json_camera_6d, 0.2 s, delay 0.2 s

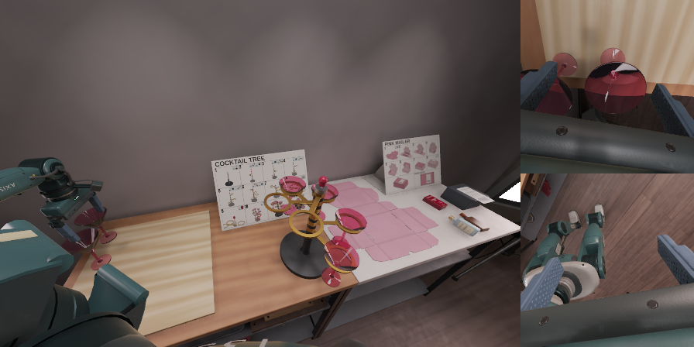R 305 172 85, 0 83 56, 90 24 -35, 110. L -569 162 573, 0 82 57, 11 56 -82, 110. Base. Head 25 34. Camera 662, 0 -83 -56
{"right": {"position": [0.305, 0.172, 0.085], "rotation": [0.426, -0.511, 0.747, 0.905, 0.241, -0.351], "gripper": 0.110}, "left": {"position": [-0.569, 0.162, 0.573], "rotation": [0.994, -0.067, 0.091, 0.113, 0.565, -0.818], "gripper": 0.110}, "base": [0.000, 0.000, 0.000], "head": [0.440, 0.600]}

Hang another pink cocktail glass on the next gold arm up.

{"right": {"position": [0.305, 0.171, 0.085], "rotation": [0.426, -0.511, 0.747, 0.905, 0.240, -0.351], "gripper": 0.110}, "left": {"position": [-0.611, 0.184, 0.563], "rotation": [0.970, -0.135, 0.202, 0.243, 0.552, -0.798], "gripper": 0.110}, "base": [0.000, 0.000, 0.000], "head": [0.440, 0.600]}
